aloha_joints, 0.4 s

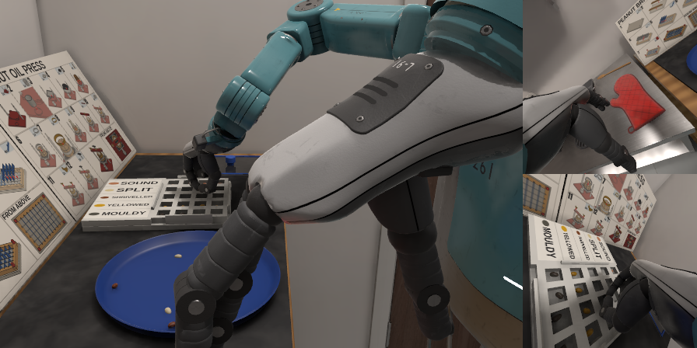R joints 109 68 -122 120 46 -89 123, 454 -416 41, 3 -5 -100, 46 -89 5, 0, tips 18 37 106, 19 53 108, 6 44 65. L joints 78 56 -41 132 66 -106 60, 446 244 237, 0 0 -100, -100 0 0, 96, tips 15 12 123, 21 -106 124, 4 -106 125. Torso joints 280. Base. Camera 517 422 391, -20 -92 -35, -98 21 0
[1.357, 0.973, -0.715, 2.308, 1.153, -1.853, 1.042, 1.00, 0.015, 0.012, 0.123, 0.021, -0.106, 0.124, 0.004, -0.106, 0.125, 1.897, 1.180, -2.135, 2.099, 0.803, -1.547, 2.152, 0.00, 0.018, 0.037, 0.106, 0.019, 0.053, 0.108, 0.006, 0.044, 0.065, 0.280, 0.000, 0.000, 0.000]

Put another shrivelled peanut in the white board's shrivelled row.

[1.357, 0.973, -0.715, 2.308, 1.152, -1.853, 1.042, 1.00, 0.015, 0.012, 0.123, 0.021, -0.106, 0.124, 0.004, -0.106, 0.125, 1.882, 1.174, -2.138, 2.094, 0.795, -1.541, 2.163, 0.00, 0.019, 0.040, 0.104, 0.020, 0.050, 0.106, 0.006, 0.044, 0.065, 0.280, 0.000, 0.000, 0.000]
